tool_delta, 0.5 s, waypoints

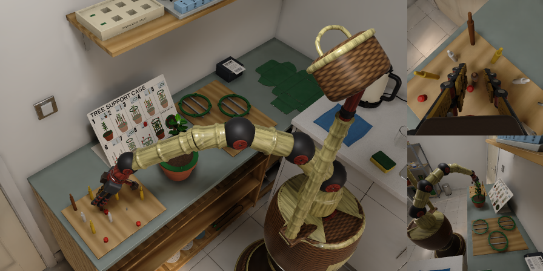R -341 1363 853, -50 87 0, 1 0 100, 32. Camera 1463, 5 75 66, 100 -6 0

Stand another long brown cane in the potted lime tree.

R497500509500501500500
